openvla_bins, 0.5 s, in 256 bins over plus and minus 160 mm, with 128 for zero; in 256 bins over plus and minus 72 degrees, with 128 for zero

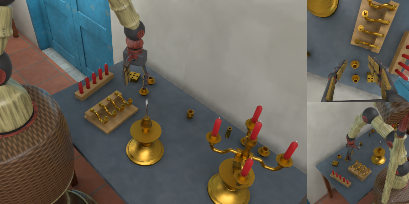R -79 -91 1295, -2 68 74, -94 -27 22, 74. Base. Camera 1700, 4 -72 -70

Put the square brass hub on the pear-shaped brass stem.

116 83 211 123 126 129 143 128 128 128
